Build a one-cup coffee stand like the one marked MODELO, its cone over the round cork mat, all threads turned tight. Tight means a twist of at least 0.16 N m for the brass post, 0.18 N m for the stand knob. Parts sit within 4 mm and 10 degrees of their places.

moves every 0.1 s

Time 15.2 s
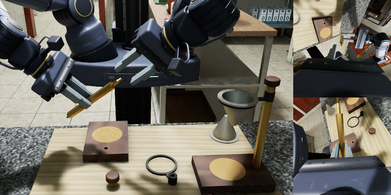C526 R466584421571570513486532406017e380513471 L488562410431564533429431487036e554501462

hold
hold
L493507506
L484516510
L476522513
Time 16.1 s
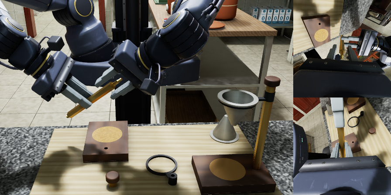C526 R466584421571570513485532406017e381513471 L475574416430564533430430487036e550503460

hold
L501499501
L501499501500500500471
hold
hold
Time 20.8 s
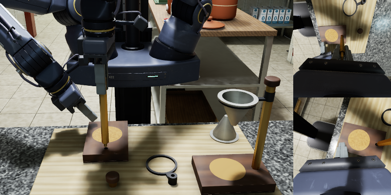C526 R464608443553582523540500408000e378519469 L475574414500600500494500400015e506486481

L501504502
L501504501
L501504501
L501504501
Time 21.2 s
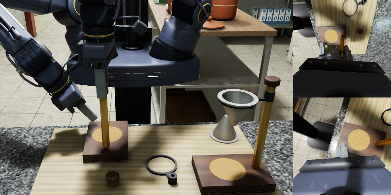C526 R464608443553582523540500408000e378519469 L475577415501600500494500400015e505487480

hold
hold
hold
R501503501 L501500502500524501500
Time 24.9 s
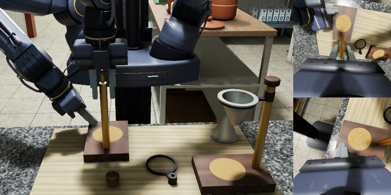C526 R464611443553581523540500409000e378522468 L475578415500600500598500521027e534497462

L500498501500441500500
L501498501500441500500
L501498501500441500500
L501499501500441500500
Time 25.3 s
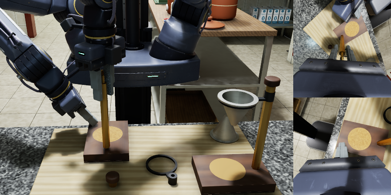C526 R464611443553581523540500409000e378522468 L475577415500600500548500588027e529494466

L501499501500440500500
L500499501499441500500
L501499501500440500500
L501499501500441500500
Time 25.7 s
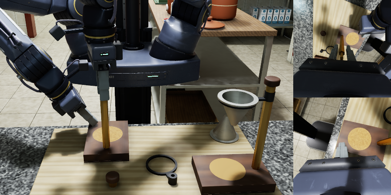C526 R464611443553581523540500408000e378522468 L475577415500600500462500593027e524490469

L501499501500441500500
L500499501500440500500
L501500501500440500500
L501500501500441500500
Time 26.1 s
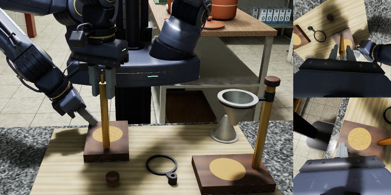C526 R464611443553581523540500408000e378522468 L475577415500600500405500531027e518488473

L501500501500440500500
L501499501500441500500
L501499501500441500500
L501499501499441500500
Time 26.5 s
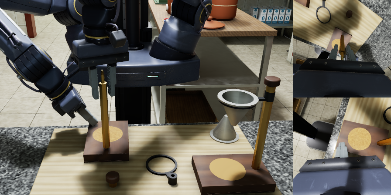C526 R464611443553581523540500408000e378522468 L475577415500600501416500446027e512487476

L501500500499441500500
L501499501500440500500
L501499501500440500500
L501499501500440500500
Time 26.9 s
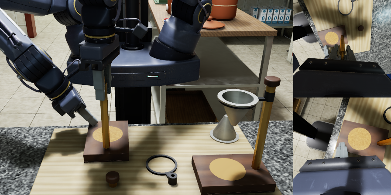C526 R464611443553581523540500408000e378522468 L475577415500600500487500401027e505487480

L501500501500445500480
L501500500500465500500
L500500501500486500500
L501499501
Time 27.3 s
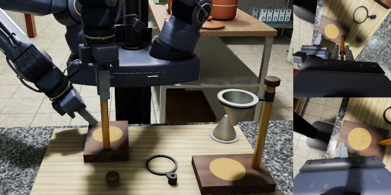C526 R464611443553581523540500408000e378522468 L475577415500600500539500408016e501488482

hold
hold
L501499501500505500500
L501499501500525500500
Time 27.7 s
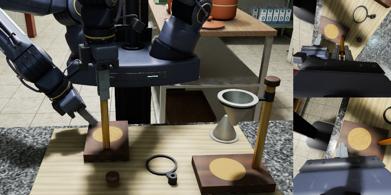C526 R464611443553581523540500408000e378522468 L475577415500600500533500406015e501488482

L501499501500547500500
L501499501500558500500
L501499502500560501500
L501499502500558501500
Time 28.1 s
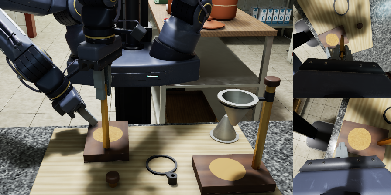C526 R464611443553581523540500408000e378522468 L475577415500600500452500412015e507487479

L500499501500560500500
L500499501501559500500
L501499502501559500500
L501499502501559500500
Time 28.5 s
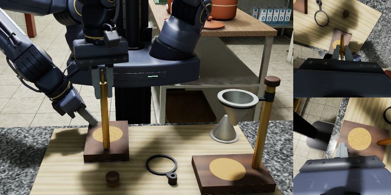C526 R464611443553581523540500408000e378522468 L475577415500600500402500479015e514487476

L501499502501560500500
L501499502501560500500
L501499502501558500500
L501499502501559500500
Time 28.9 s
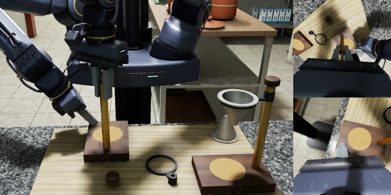C526 R464611443553581523540500408000e378522468 L475577415500600500421500562015e520489472

L501499502501560500500
L501499502500560500500
L501499502500559500500
L500499501500560500500
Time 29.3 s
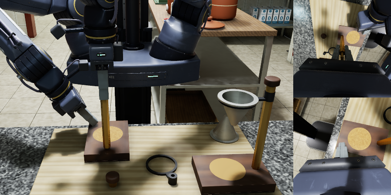C526 R464611443553581523540500409000e378522468 L475577415500600500486500599015e526491468

L500499501500559500500
L500499501500559500500
L501499501500559500500
L501499501500559500500
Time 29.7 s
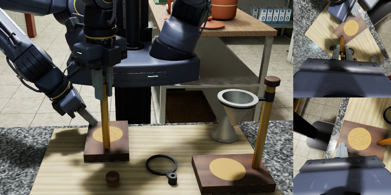C526 R464611443553581523540500408000e378522468 L475577415500600500575500566015e531494465

L501499501500560500500
L500499501500559500500
L500499501500556500511e510512492
L501499501500535500500
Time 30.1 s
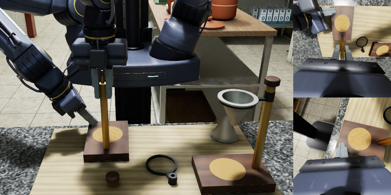C526 R464611443553581523540500408000e378522468 L475577415500600500600500492015e535499461

L501499501500514500500
hold
hold
L501500501
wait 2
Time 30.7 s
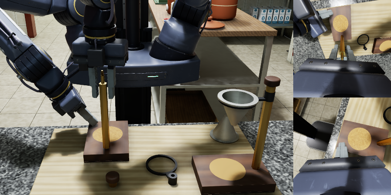C526 R464611443553581523540500408000e378522468 L475577415500600500599500487026e535499461

hold
L501500501500476500500
L501500501500451500500
L501499501500442500500
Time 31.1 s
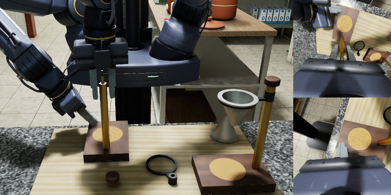C526 R464611443553581523540500408000e378522468 L475578415500600500595500531026e534498462

L501499500499440500500
L500499500499441500500
L500499501500441500500
L501499501500441500500
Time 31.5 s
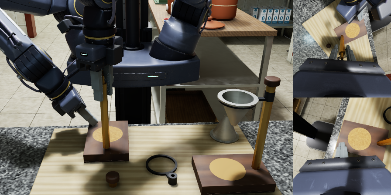C526 R464611443553581523540500408000e378522468 L475577415500600500538500593026e529494465

L501499501500441500500
L501499501500440500500
L501499501500440500500
L501499501500441500500
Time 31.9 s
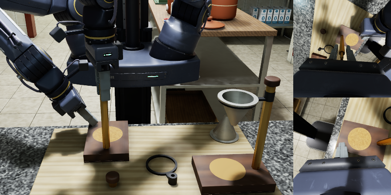C526 R464611443553581523540500408000e378522468 L475577415500600500453500588026e524491469

L501499501500440500500
L501499500500441500500
L501500501500442500500
L501500501500441500500
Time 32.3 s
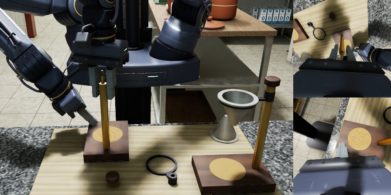C526 R464611443553581523540500408000e378522468 L475577415500600500405500530026e519489472

L501500501500441500500
L501499501499441500500
L501499501500442500500
L501499501500441500500
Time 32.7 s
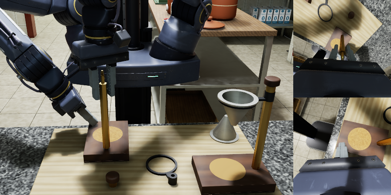C526 R464611443553581523540500408000e378522468 L475577415500600501422500438026e513487476

L501500501500440500500
L500500501500441500500
L501499501500440500500
L501499501500440500500
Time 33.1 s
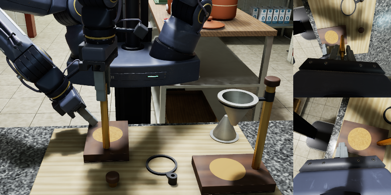C526 R464611443553581523540500408000e378522468 L475577415500600501485501401026e506487480

L501499501499444500481
L501500500499466500500
L501500501500487500500
L501500501
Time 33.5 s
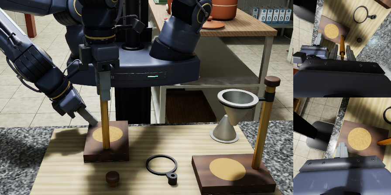C526 R464611443553581523540500408000e378522468 L475577415500600500539500408021e502488482

hold
hold
L500499501500504500500
L500499501500524500500
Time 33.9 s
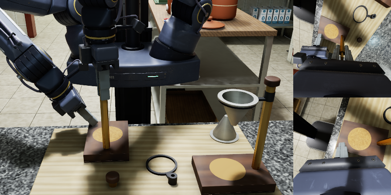C526 R464611443553581523540500408000e378522468 L475577415500600500533500405015e502488482

L501499501500546500500
L501500501500557500500
L501500501500559500500
L500500501500560500500
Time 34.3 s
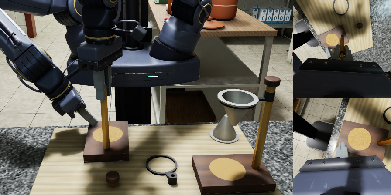C526 R464611443553581523540500408000e378522468 L475577415500600500452500412015e508487479

L500500502500559500500
L501500502500559500500
L501500502500560500500
L501500502500560500500
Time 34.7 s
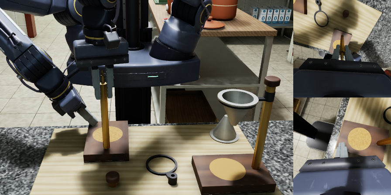C526 R464611443553581523540500408000e378522468 L475577415500600500402500479015e515488475

L501500502500559500500
L501500502500560500500
L501500502500560500500
L501500502500559500500
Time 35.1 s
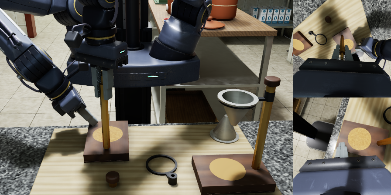C526 R464611443553581523540500408000e378522468 L475577415500600500421500562015e521489472

L501500502500560500500
L501500502500559500500
L501500501500560500500
L501500501500559500500
